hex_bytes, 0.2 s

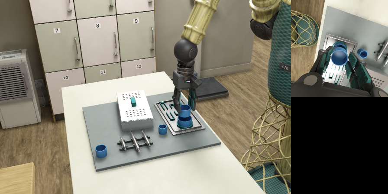R 127 652 1100, 0 100 0, -96 0 -27, 48. Base. Camera 763, -2 48 88, 100 4 0

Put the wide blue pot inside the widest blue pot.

8037F382080080080097F800800800
